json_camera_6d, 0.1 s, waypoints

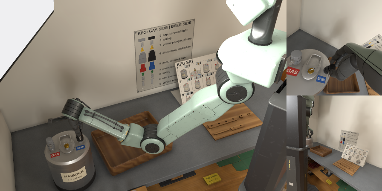R -303 158 1437, 2 77 63, -13 -62 77, 19, tips 17 34 148, 31 73 150, 7 72 150, -13 52 67. Base. Camera 2115, -3 -77 -64
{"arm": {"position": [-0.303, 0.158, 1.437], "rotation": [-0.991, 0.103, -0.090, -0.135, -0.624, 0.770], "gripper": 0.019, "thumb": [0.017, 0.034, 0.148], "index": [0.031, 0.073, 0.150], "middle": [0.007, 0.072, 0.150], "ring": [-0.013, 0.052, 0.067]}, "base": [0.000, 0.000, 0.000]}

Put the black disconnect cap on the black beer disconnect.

{"arm": {"position": [-0.303, 0.159, 1.437], "rotation": [-0.999, 0.039, 0.000, -0.025, -0.638, 0.770], "gripper": 0.021, "thumb": [0.017, 0.033, 0.148], "index": [0.031, 0.074, 0.150], "middle": [0.007, 0.073, 0.149], "ring": [-0.013, 0.051, 0.069]}, "base": [0.001, 0.000, 0.000]}
